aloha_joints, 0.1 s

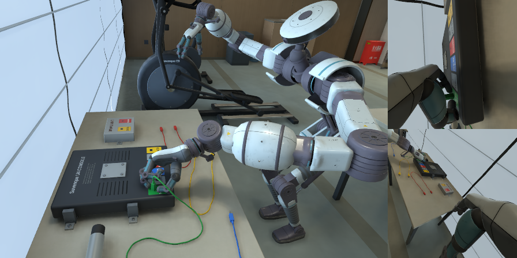R joints 126 82 -57 118 -80 81 -171, 603 -382 289, 0 0 -100, 87 50 0, 119, tips 21 -14 152, 30 130 154, 6 130 154. L joints 119 66 -89 101 27 -48 7, 908 473 69, 50 65 -57, -80 59 -4, 11, tips 23 -37 133, 26 -80 135, 9 -55 84. Torso joints 270. Base. Camera 947 1106 635, -22 -85 -48, -97 22 5
[2.083, 1.145, -1.549, 1.755, 0.467, -0.839, 0.118, 0.09, 0.023, -0.037, 0.133, 0.026, -0.080, 0.135, 0.009, -0.055, 0.084, 2.199, 1.433, -1.000, 2.065, -1.395, 1.420, -2.980, 1.00, 0.021, -0.014, 0.152, 0.030, 0.130, 0.154, 0.006, 0.130, 0.154, 0.270, 0.000, 0.000, 0.000]

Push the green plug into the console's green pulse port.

[2.087, 1.145, -1.548, 1.757, 0.472, -0.842, 0.113, 0.09, 0.024, -0.037, 0.133, 0.026, -0.080, 0.135, 0.009, -0.055, 0.091, 2.199, 1.433, -1.000, 2.065, -1.395, 1.420, -2.980, 1.00, 0.021, -0.014, 0.152, 0.030, 0.130, 0.154, 0.006, 0.130, 0.155, 0.270, 0.000, 0.000, 0.000]
